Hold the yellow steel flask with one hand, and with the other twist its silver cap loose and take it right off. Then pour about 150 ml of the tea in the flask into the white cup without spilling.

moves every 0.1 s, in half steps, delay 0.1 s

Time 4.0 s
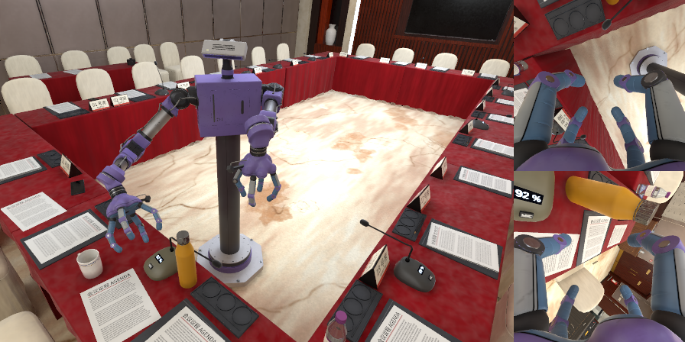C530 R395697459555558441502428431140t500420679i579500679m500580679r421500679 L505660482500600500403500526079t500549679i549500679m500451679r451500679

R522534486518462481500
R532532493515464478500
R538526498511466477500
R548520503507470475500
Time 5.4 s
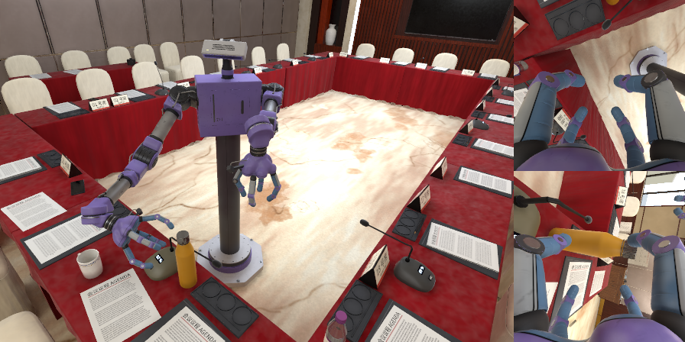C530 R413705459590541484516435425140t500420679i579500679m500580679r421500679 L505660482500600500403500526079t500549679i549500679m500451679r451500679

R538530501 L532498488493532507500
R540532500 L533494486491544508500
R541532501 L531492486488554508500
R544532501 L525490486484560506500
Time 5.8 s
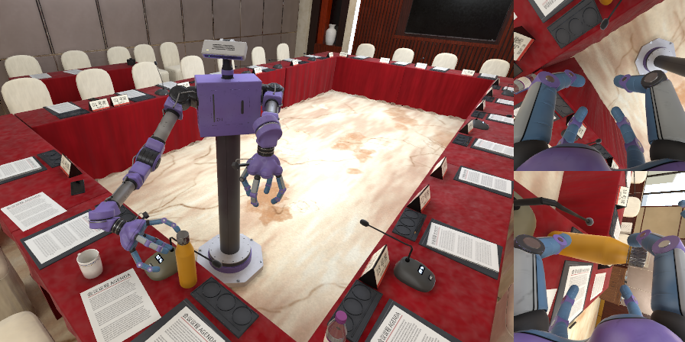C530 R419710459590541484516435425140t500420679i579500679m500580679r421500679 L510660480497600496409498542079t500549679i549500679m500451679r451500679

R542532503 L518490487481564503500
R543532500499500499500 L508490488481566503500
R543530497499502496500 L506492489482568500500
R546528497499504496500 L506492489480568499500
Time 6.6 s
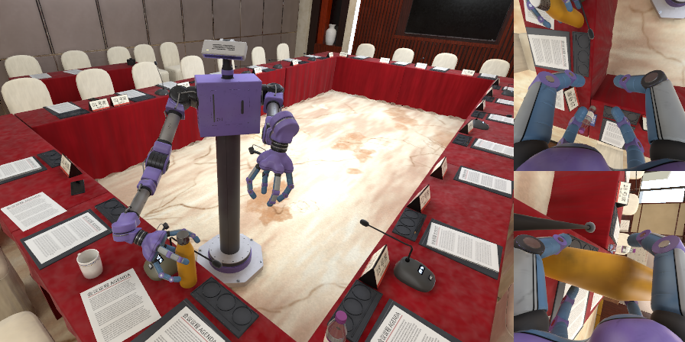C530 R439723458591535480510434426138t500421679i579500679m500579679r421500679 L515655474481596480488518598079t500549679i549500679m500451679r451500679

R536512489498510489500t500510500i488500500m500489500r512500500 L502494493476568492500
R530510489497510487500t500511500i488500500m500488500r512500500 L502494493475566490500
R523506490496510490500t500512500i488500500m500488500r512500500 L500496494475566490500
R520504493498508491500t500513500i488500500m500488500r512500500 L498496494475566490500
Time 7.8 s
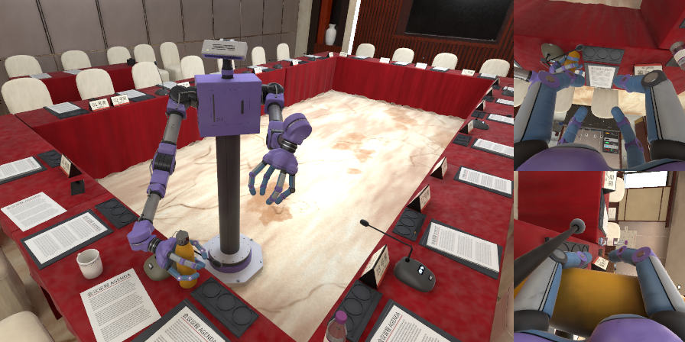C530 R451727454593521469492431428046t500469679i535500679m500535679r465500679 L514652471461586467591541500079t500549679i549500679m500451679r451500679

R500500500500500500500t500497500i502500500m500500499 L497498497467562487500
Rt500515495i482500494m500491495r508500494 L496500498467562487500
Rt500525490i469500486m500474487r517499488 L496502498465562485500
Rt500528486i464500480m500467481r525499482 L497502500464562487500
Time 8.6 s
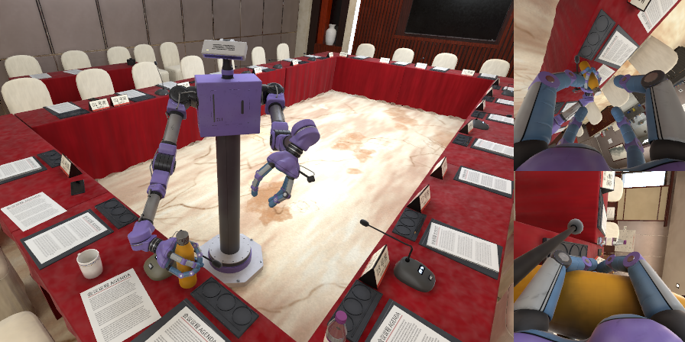C530 R451726454593520469491431428013t500482673i511497667m497514669r485502670 L512652470447578468552500414079t500549679i549500679m500451679r451500679

Ri494505498r514494493 L496504501460560488500
Ri492505496m504488495 L496504501460558488500
L496506501461556489500
L496504501462552491500
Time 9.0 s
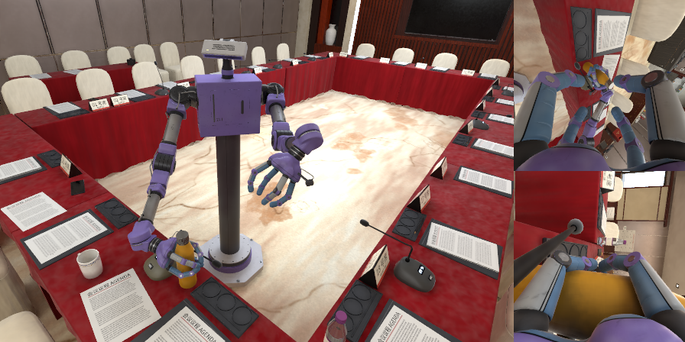C530 R451726454593520469491431428013t500482673i514498670m497514669r485502670 L510653470440575470509469405079t500549679i549500679m500451679r451500679

Rt499513493r514493493 L499502501466544492500
L499502501473536494500
L497502500480526496500
Rt499513492i493505497m505487493r514492493 L499502501486518496500
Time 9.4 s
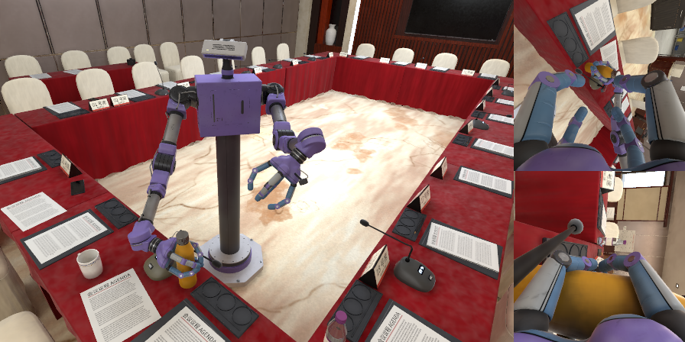C530 R451726454593520469491431428014t500482673i513498670m497515670r485502670 L509653471435571473476448418079t500549679i549500679m500451679r451500679

Rt499514492
Rt499514492i494506497m505487494r513491493
Rt499513493m505488495 L500502500500500500500
Rt499513493
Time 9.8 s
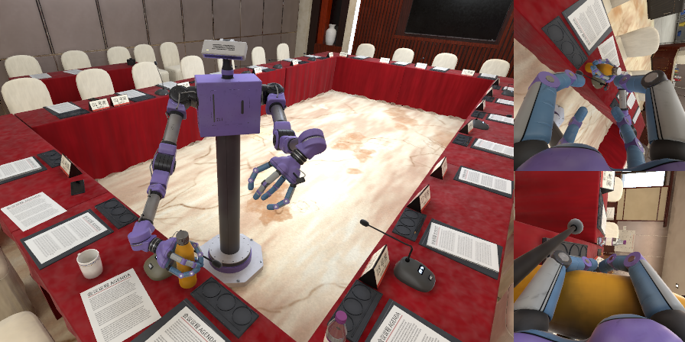C530 R451726454593520469491431428013t500482672i514498670m497514669r485501670 L509653471434571474469443424079t500549679i549500679m500451679r451500679

Rt498514492m506488494
Rt498514492r513491493
Rt498514493i494505498r513490494
Rt498514492
R496502498t498514492
R492492488t498514492 L499502499
R487476477t498514492i493506497r514490493
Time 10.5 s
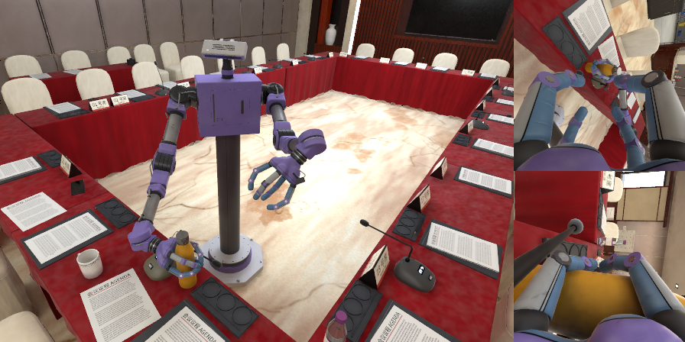C530 R451726454593520469491431428013t500482673i514499670m497515669r484501671 L509654471434571474469443424079t500549679i549500679m500451679r451500679

R486446467500500503500t498514492m507489495 L496504498
R492424467498502504500t498513493i494504497 L497504500501498501500
R503418476497504508500t498512493m506493497 L494504500
R512426492494504511500t497512493 L496504498
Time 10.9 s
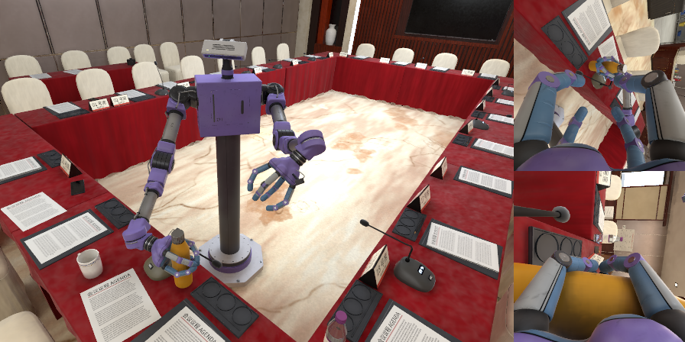C530 R449717448593520468490430429008t500484671i513500670m498511668r485499671 L509654471434571474469443424079t500549679i549500679m500451679r451500679

R523436499492508515500t497512493i496503498 L496504498
R534450499489512521500t497512493 L496506498501498499500
R545462500483516526500t497512493m505493497 L493506498503498500500
R549472502481518527500t497512493 L492506499
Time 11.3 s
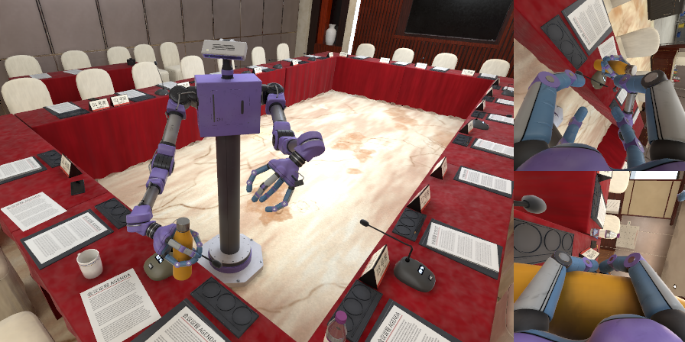C530 R452705447589526463493427432008t500484671i513500670m498512669r485499671 L508655470434571474470444423079t500549679i549500679m500451679r451500679

R549480502481518527500t497512493 L493506498501498501500
R548486500481518527500t497512493i496503498 L493508498
R548490500480518529500t497512493r513493493 L495506497500498500500
R549490502481518530500t497513493 L495506497500498500500
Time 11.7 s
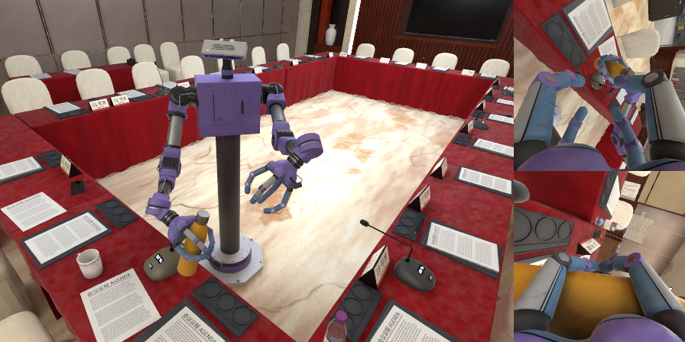C530 R463701446576537446501417445008t500484671i513500670m498512669r485499671 L506657470434571475471445422079t500549679i549500679m500451679r451500679

R549492502483518529500t497513493 L496506498503498500500
R548492500483518529500t497512493 L496504498
R545494500484518527500t497513493i496502499 L496502498500498500500
R541492501487516525500t497513493 L497502500
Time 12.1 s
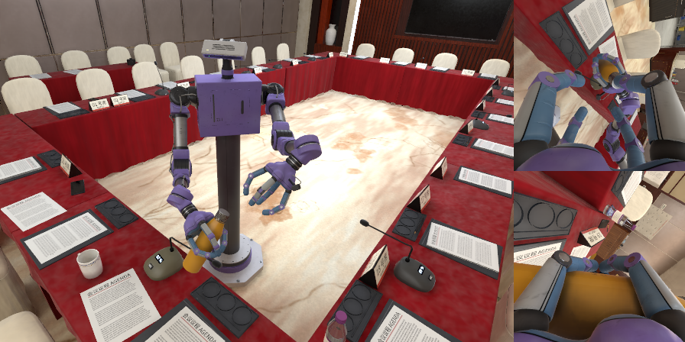C530 R472700445560541432512411456009t500484671i513500670m498512669r486499670 L505658469434571475472446421079t500549679i549500679m500451679r451500679

R534494502489512521500t497513493 L497502500
R523496501492510515500t497513493i495503498r512493494 L497502500
R514496501497506511500t497513493i495503497
R508496501t497513493
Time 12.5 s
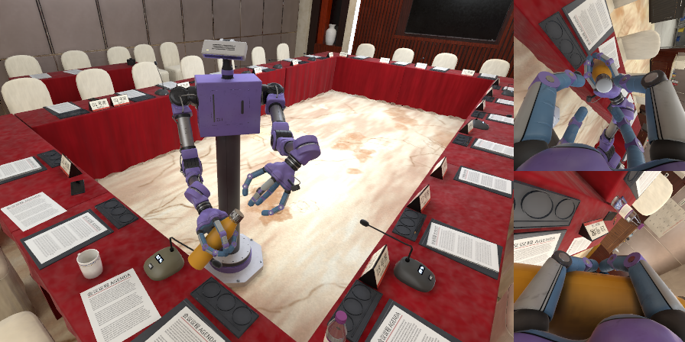C530 R478699445549542424519409463009t500484671i514499671m498512669r486499670 L504659469434571474472445421079t500549679i549500679m500451679r451500679

R504498502500502506500t497513493
R501500501501502504500t497513493
Rt497513493i496502499 L500500500
Rt497513493
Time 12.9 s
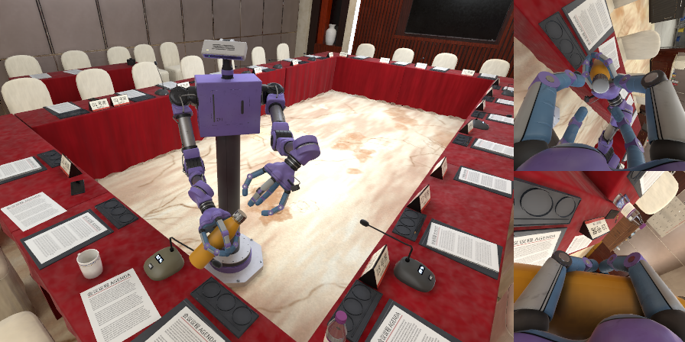C530 R480698445546542422521409464009t500484671i513499670m498512669r486499670 L504659469434571474473445421079t500549679i549500679m500451679r451500679

Rt497513493
R500496500502500506500t497513493 L494504500t500499500i498500500m500502500r502500500
Rt497513492i495503497 L483514496503500500500t500492498i487500497m500513497r513500497
Rt497513492 L471526491t500499499i497500499m500503499r503500499
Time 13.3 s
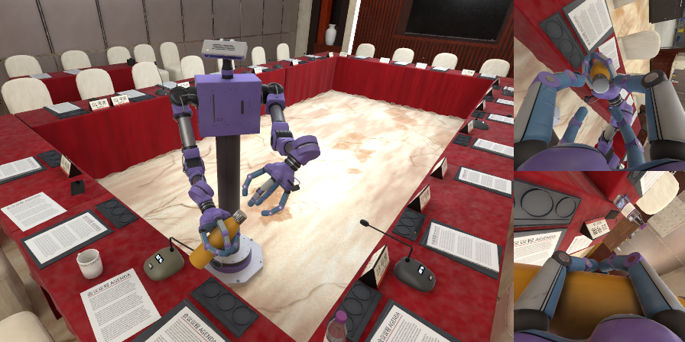C530 R480699445545543422522410463009t500484671i514499671m498512669r486499670 L504659469434571474473445421079t500549679i549500679m500451679r451500679

Rt497513492 L461532489t500490497i485500495m500515495r515500495
Rt497512493i496503498 L460536488501498499500t500501501i504500501m500496501r496500501
Rt497512493m504493497 L465534488i504500502m500496502r496500502
Rt497512493i497503499 L471526491t500497502i498500503m500502503r502500503
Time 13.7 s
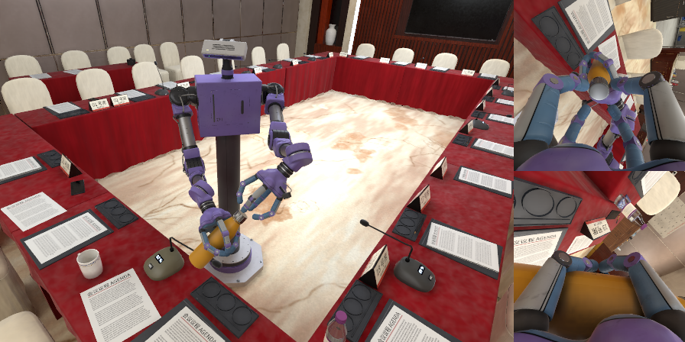C530 R480699445545543422522410463008t500484671i513499670m498512669r486499670 L497665467434571475472447420062t500542677i539500676m500461676r461500676

Rt497512493 L479520495t500490501i491500501m500509501r509500501
Rt497512493 L488514495t500489500i488500500m500512500r512500500
Rt497512493 Lt500488500i488500500m500512500r512500500
Rt497512493 Lt500488500i488500500m500512500r512500500
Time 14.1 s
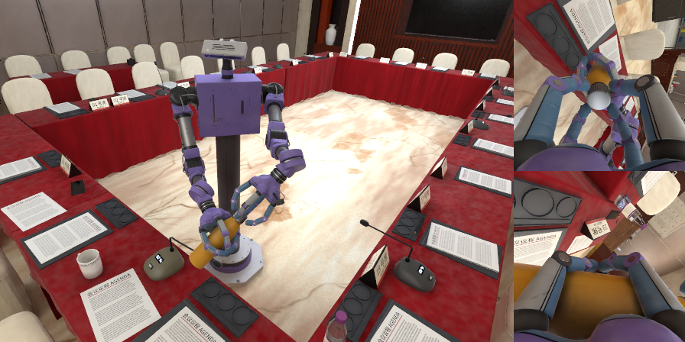C530 R480699445545543422522410463008t500484671i513499670m498512669r486499670 L492670465435572475473447419055t500537679i537500679m500463679r463500679

Rt497512493 Lt500494500i495500499m500505499r505500499
Rt497512493 L499500501t500495496i488500493m500513493r511500493
Rt497512493 Lt500486490i476500485m500525484r524500485
Rt497512493 Lm500524486r523500487
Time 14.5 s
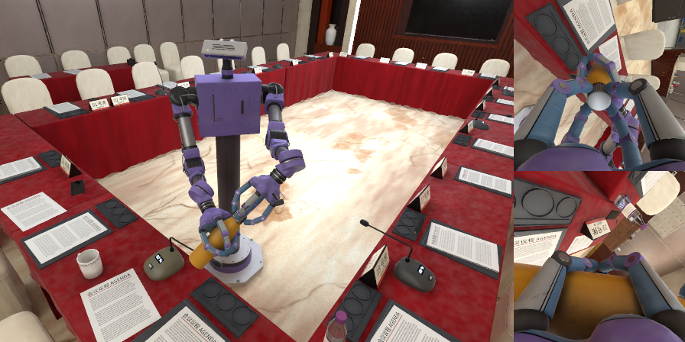C530 R480699445545543422522410463008t500484671i513499670m498512669r486499670 L492671465435572475473447419041t500530680i530500680m500469680r470500679

Rt497512493i496502498 L500500500505494503500t500485492i476499487m500524487r523499488
Rt497512493r512492494 L500498500524474508500t500483491i473500485m500526485r526499485
Rt497512493 L500498500540456515500t500481489i470499482m499529483r529499483
Rt497512493 L503498500553442520500t500480489i468497481m496531482r529502483
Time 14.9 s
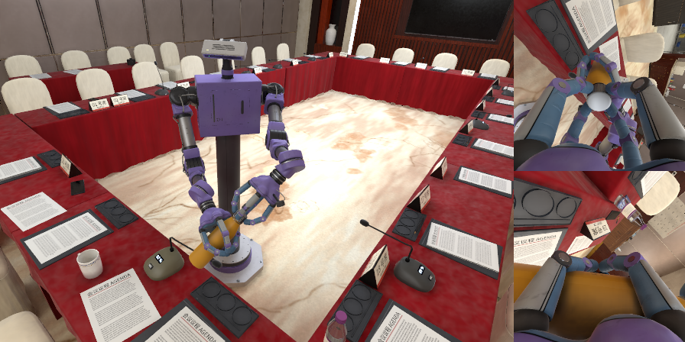C530 R480699445545543422522410463009t500484671i513498670m498512669r486499670 L491671465435572475481453414039t500529678i530502678m503471678r472499678

R499498501500500503500t497512493i497503499 L503498500561434523500i468492481m492531482r528506483
Rt497512493m503493496 L503498500565430525500i469487482m487530482r527512484
Rt497512493 L503496500565430525500i469484482m484530482r526516484
Rt497512494 L503496500564430524500i469483482m484530482r527517484
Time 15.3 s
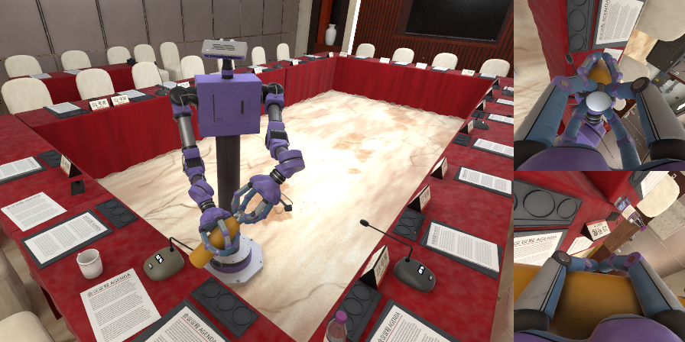C530 R480699445546544423523410462008t500484671i513498670m498512669r486499670 L491671465435572475528492404037t500528677i529509677m509472677r474491676

Rt497512493m504494497 L501496501564430524500i471486482r530512482
Rt497512494i496501499 L500496500562430525500i474490484m496530482r533508481
Rt497512493r512493494 L500496500562430525500
Rt497512493i496501498 L500496500564432524500i477494485m501530482r535505480
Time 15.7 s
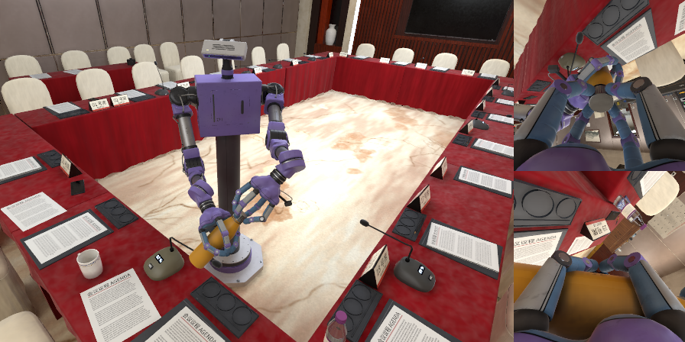C530 R480698445546544423522410462008t500484671i514499670m497512669r485498670 L492671465434571475564535431038t500529677i525500676m496471678r467501679

R500500503t497512493 L501496499564432524500
Rt497512493i495502497 L501496499562432522500
Rt497512493 L503496500562432522500
Rt497512494 L503496500562432525500
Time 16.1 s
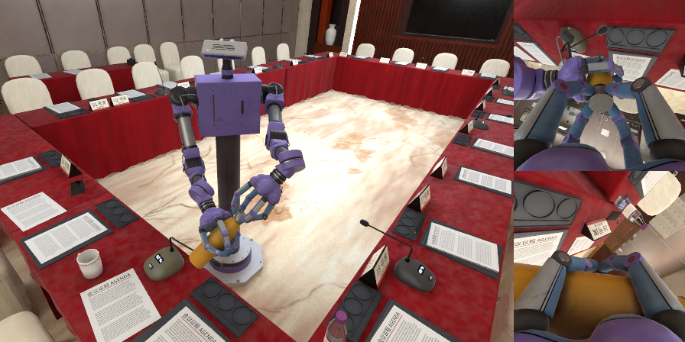C530 R480699445545544423522410461008t500484671i513499670m497512669r485498670 L492671465435571475574568501038t500529677i525500676m497471678r467501679

Rt497512493i497501499m504494498 L503496500562432525500i477493486r535504480
Rt497512493 L503496500562432525500
Rt497512493 L503496500562432525500
Rt497512494m504493497 L503498500562434525500
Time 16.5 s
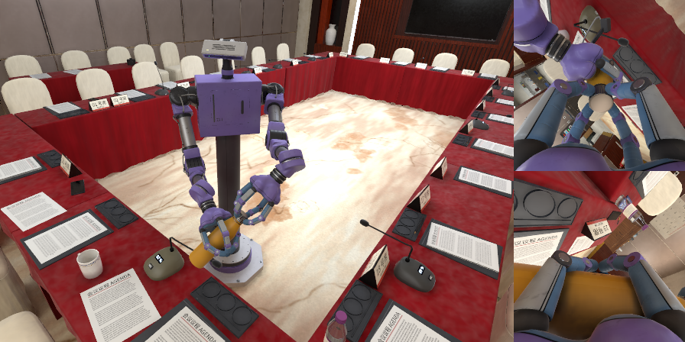C530 R480699445544544422523410462009t500484671i513498670m498512669r485498670 L492670465435571475544563564038t500529677i525500676m497471678r467501679

Rt497512493i496502498m504493496 L503498500562434525500
Rt497512493 L503498500561432523500
Rt497512493 L503496500561432523500t499481489i478493487r536504479
Rt497512493m504494497 L503498500562432525500
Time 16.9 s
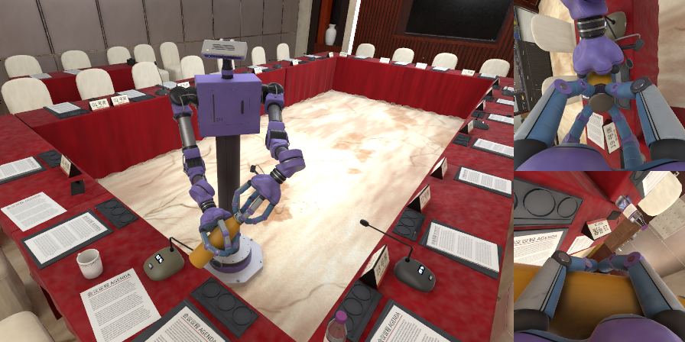C530 R480699445544544422523410463009t500484671i514498670m498512669r485498670 L492670465435571475501533594038t500529677i525500676m497471678r467501679

Rt497512493 L503498500562432525500
Rt497512493m503494498 L504498502562432525500
Rt497512493 L504496502562432525500
Rt497512494 L504496502561430523500t499481490m500531482
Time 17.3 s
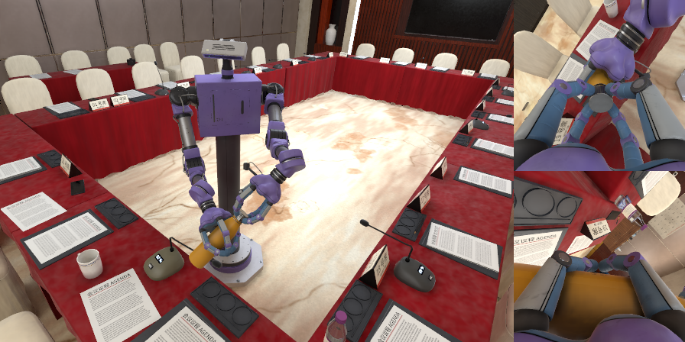C530 R480698445545543422523410463008t500484671i513498670m498512669r485498670 L492670465435572476452486586038t500528677i525500676m497471678r467500679

Rt497512493i497503499 L504496502561430523500t499481490
Rt497512493m503493496r512492494 L504496502561432523500t499481490i478493488
Rt497512493 L504496502562432525500t498481490i479493488
Rt497512493 L501498501562432525500t498481490m501532481r536505478
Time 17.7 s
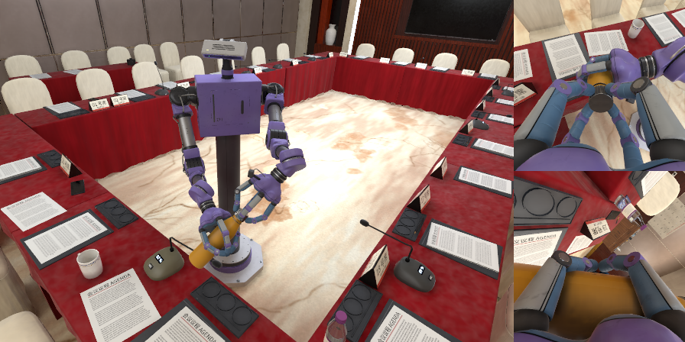C530 R480699445545543422523410464009t500484671i514498670m498512669r485498670 L493669465435572475424441529038t500528677i525500676m497471678r467500679

Rt497512493m503494497 L500498503558436523500t498482490
Rt497512493 L500498503550444520500t498481489
Rt497512493 L500498503537458515500t498481489
Rt497512494 L499500501519480507500t498481490i480493489m501532481r536505478
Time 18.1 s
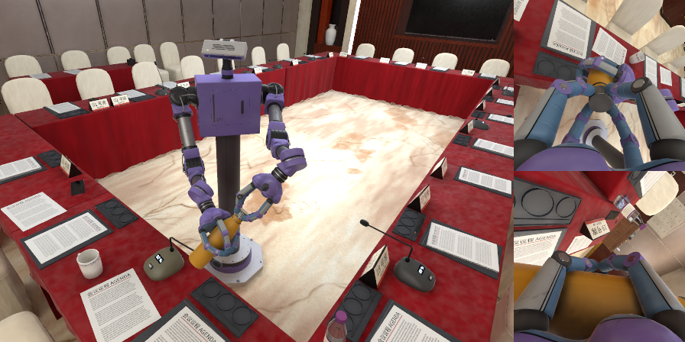C530 R480698445546542422522409464008t500484671i514498670m498512669r485498671 L493669465435571475437430467038t500528677i525500676m497471678r468500678

Rt497512494 Lt498482490
Rt497512493 L499500501500500500500t498482490
Rt497513493m503495498 Lt498482490
Rt497513493 Lt498482490r537505478
